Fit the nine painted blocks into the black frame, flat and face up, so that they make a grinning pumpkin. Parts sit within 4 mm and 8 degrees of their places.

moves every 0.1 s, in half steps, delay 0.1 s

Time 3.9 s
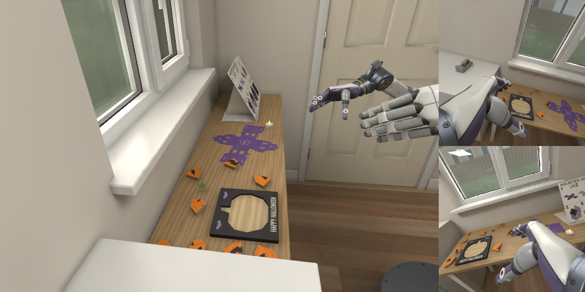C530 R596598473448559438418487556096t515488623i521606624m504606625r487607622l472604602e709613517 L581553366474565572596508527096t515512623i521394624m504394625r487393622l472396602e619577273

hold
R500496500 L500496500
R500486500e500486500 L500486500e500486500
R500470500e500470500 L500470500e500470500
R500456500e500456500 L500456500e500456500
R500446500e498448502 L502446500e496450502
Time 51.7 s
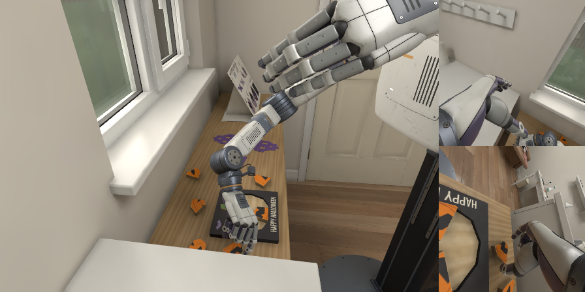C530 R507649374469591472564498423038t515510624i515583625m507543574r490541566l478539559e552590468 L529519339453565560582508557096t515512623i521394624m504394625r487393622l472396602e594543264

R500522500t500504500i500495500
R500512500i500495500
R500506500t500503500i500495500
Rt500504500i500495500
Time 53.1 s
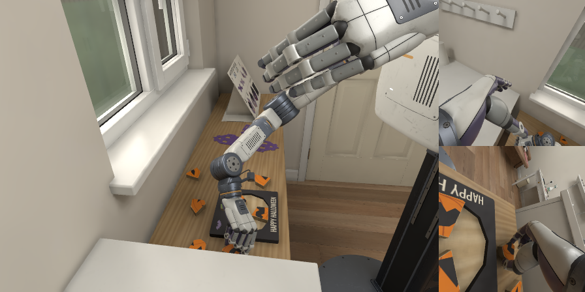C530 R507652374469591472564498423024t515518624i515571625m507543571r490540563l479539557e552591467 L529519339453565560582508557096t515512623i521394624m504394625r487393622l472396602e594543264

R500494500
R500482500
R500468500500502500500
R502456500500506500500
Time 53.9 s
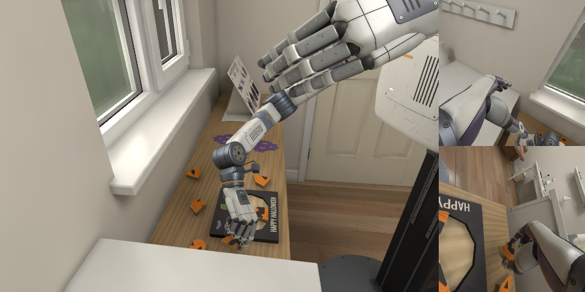C530 R507641374464591477551499414024t515519624i514571625m507543570r490540562l479539556e552589473 L529519339453565560582508557096t515512623i521394624m504394625r487393622l472396602e594543264

R522496529498578500500
R533500546498584500500
R541500563498586500500
R545498577500588500500
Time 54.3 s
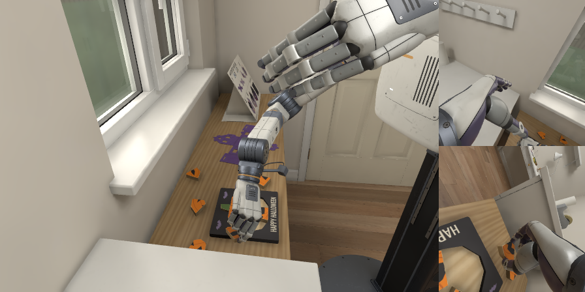C530 R513640383458591500495498400024t515519624i514571625m507543570r490540562l479539556e565597482 L529519339453565560582507557096t515512623i521394624m504394625r487393622l472396602e594543264

R546500587500588500500
R548500591502590502500
R546502591502588502500
R546502589502586500500
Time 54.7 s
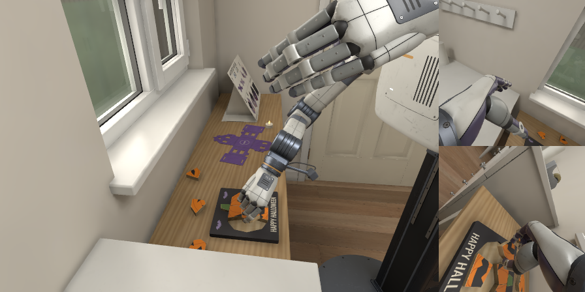C530 R521640399463591520446497416024t515519624i514571625m507543570r490540562l479539556e586608484 L529519339453565560582508557096t515512623i521394624m504394625r487393622l472396602e594543264

R542506581502578500500
R537516570502566498500
R526522550504550498500
R516524531504530500500
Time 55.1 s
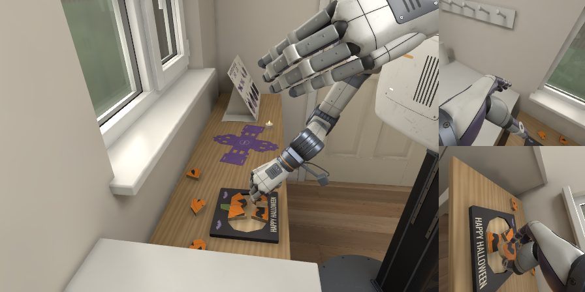C530 R529642414478591535413497451024t515519624i514571625m507543570r490540562l479539556e599612482 L529519339453565560582508557096t515512623i521394624m504394625r487393622l472396602e594543264

R509520515504516500500
hold
hold
R500502500
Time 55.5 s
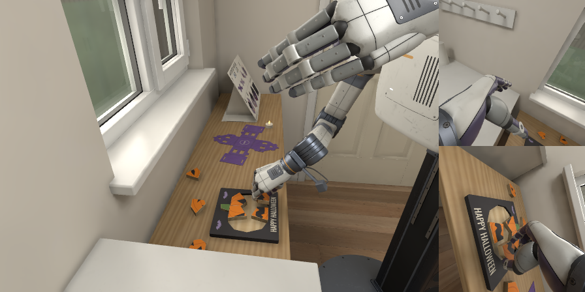C530 R531644417481591538408498460024t515519624i514571625m507543570r490540562l479539556e602613481 L529519339453565560582508557096t515512623i521394624m504394625r487393622l472396602e594543264

hold
R500502498
R498502496500498498500
R496506494498496498500t499504499i501494499m500500499r500501499l500501499
R496510496
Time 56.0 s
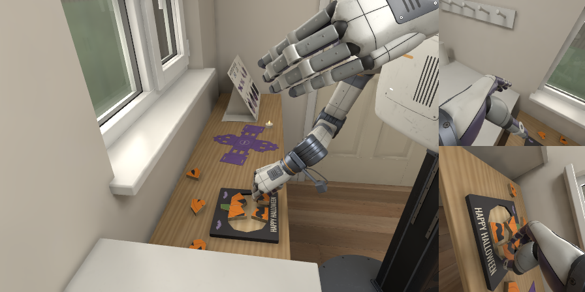C530 R530645417482591538409499459024t515519624i514571625m507543570r490540562l479539556e601613480 L529519339453565560582508557096t515512623i521394624m504394625r487393622l472396602e594543264

R498514498
R500512500
R500508500
R496504498
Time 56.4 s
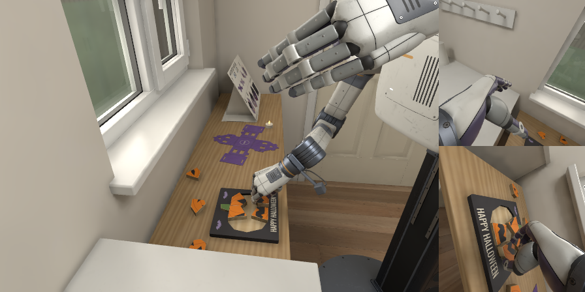C530 R530647416482591537409499459024t514518624i515571625m507543569r490541561l479540555e601613481 L529519339453565560582508557096t515512623i521394624m504394625r487393622l472396602e594543264

R492502497
R492502497
hold
R498508500
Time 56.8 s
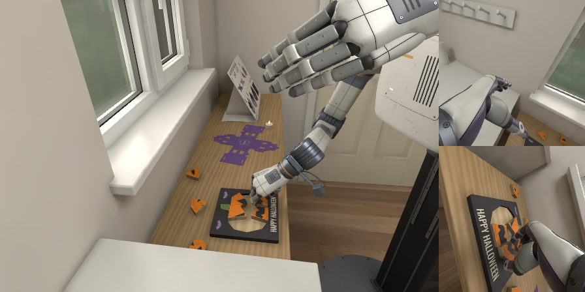C530 R529648416482591537409499459024t514518624i515571625m507543569r490541561l479540555e601613480 L529520339453565560582508557096t515512623i521394624m504394625r487393622l472396602e594543264

R500510500
R504510500t501505500
R508504497
R508500497
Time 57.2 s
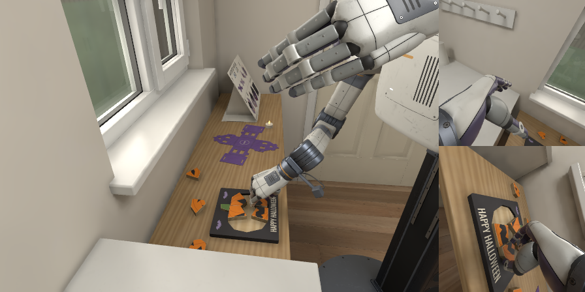C530 R529649416481591537409498459024t513518624i515571625m507543569r490541561l479540555e601613480 L529519339453565560582508557096t515512623i521394624m504394625r487393622l472396602e594543264

R506500500
R504500500
hold
hold
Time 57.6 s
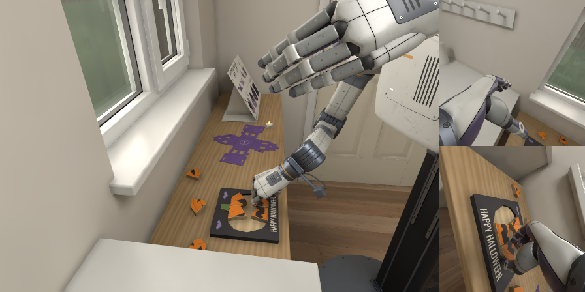C530 R530649416482591537409498459024t514518624i515571625m507543569r490541561l479540555e602614480 L529520339453565560582508557096t515512623i521394624m504394625r487393622l472396602e594543264

R500502500t501502500i501497500
Rt500499500i500499500
Rt500498500i500502500
R500500500t500495500i500504500
R500490500t501491500i500510500m500500501r500500501l500500501
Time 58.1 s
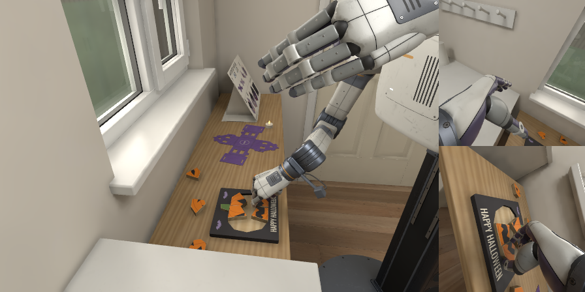C530 R530649416482591537409499459026t513517624i515573626m507543569r490541561l479540555e602614480 L529519339453565560582508557096t515512623i521394624m504394625r487393622l472396602e594543264

R500478500t502491500m500500503r500500502l500500502
R500464500t501497500i500505500m499500504r500499503
R500458500t501501500r500499503l500500502
R500470500t500503500r500500502
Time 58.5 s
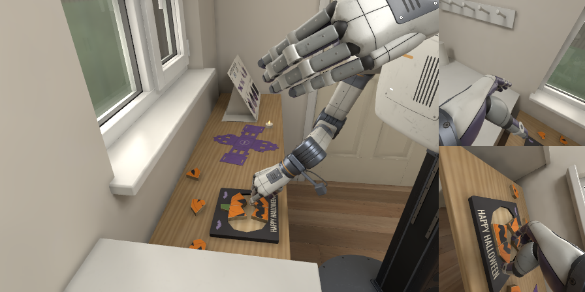C530 R530645415482591537409499458038t515510624i515582626m506543573r490541564l478540557e601614480 L529519339453565560582508557096t515512623i521394624m504394625r487393622l472396602e594543264

Rm500500501r500500502
Rt500501500l501499501
hold
hold
R501490508496506502500t500488500i500512500l500500501
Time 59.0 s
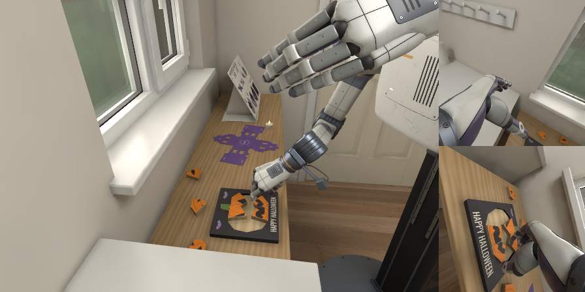C530 R530642416482591537409499459035t515512624i515581626m506543574r490540566l479539559e600614479 L529519339453565560582508557096t515512623i521394624m504394625r487393622l472396602e594543264

R501482518488514505500t500486500i500514500
R504482534477528510500
R505488550463542515500
R509490568449554516500e581488542
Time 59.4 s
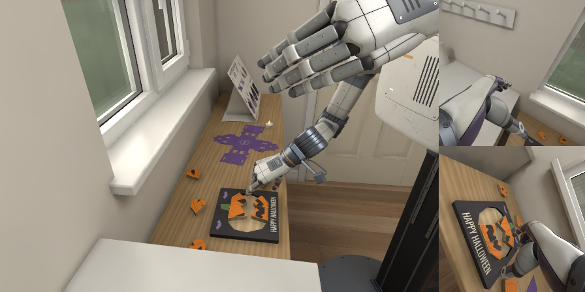C530 R531639421482595527404488476055t515499624i515595626m506543574r490540566l478539560e607613483 L529520339453565560582507557096t515512623i521394624m504394625r487393622l472396602e594543264

R510492582439564514500e595480543
R512496587437566510500e601478535
R512500589436568508500e602478519
R512504585444568504500e590484500
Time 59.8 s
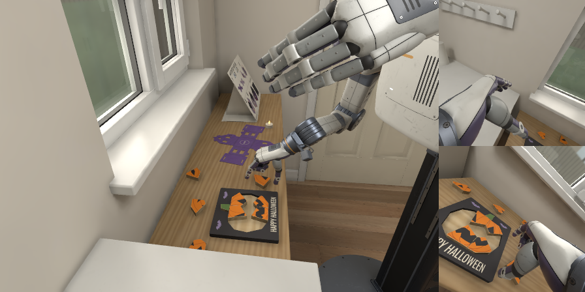C530 R533638436479598494405481525056t515498624i515595626m506543574r490540566l478539560e626609490 L529520339453565560582508557096t515512623i521394624m504394625r487393622l472396602e594543264

R512508579450568500500e577490483
R511524567464560497500
R508536552476548496500
R504538532488530495500
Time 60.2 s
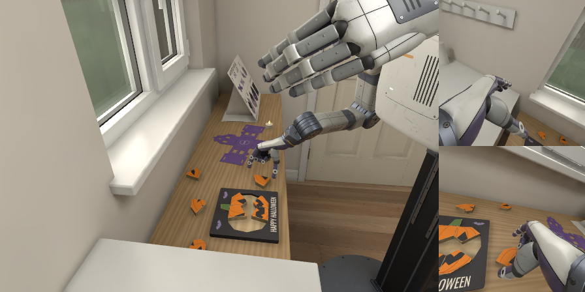C530 R534642449474594477424495564056t515498624i515595626m506543574r490540566l478539560e639608485 L529519339453565560582508557096t515512623i521394624m504394625r487393622l472396602e595543264

R503528518494516496500
R501514508498508498500
R500506502
hold
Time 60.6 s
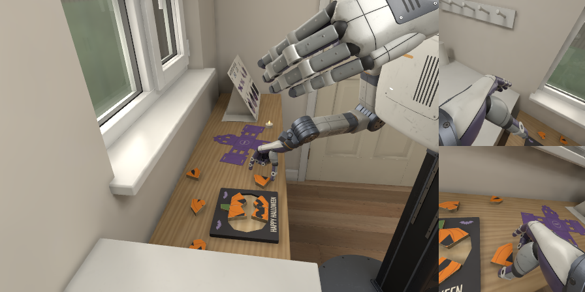C530 R535646451474593476429498570056t515498624i515595626m506543574r490540566l478539560e640609483 L529519339453565560582508557096t515512623i521394624m504394625r487393622l472396602e594543264

hold
hold
R500514500t500505500i500497500
R500526500
R500530500t500505500i500497500
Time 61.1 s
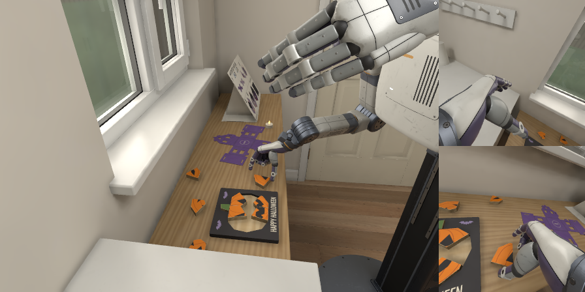C530 R535647451474593476429498570053t515500624i515594626m506543574r490540566l478539560e641609482 L529519339453565560582508557096t515512623i521394624m504394625r487393622l472396602e594543264

R500522500t500505500i500497500
R500514500t500505500
Rt500505500i500497500
Rt500504500i500497500
